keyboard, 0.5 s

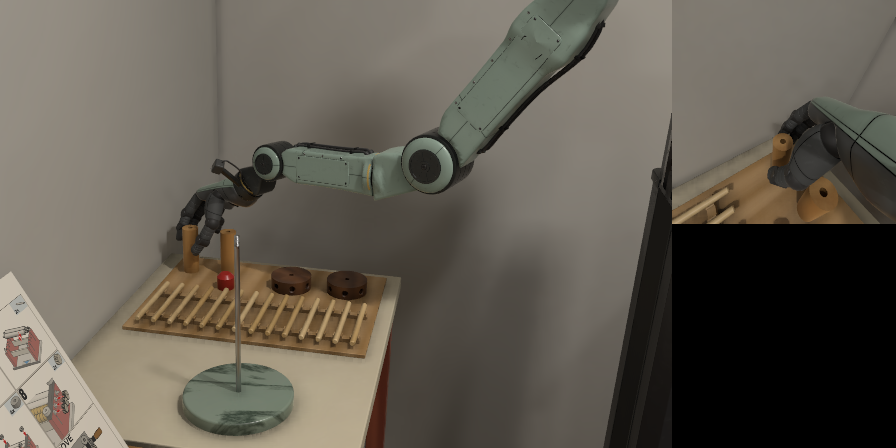R -273 637 1514, -44 87 -23, -47 0 89, 50, tips 20 21 149, 31 90 150, 8 91 150, -13 48 80. Camera 712, 1 36 93, 100 -3 0

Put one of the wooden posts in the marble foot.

> x16 thumb -1 8 0 index 0 -8 0 middle 0 -8 0
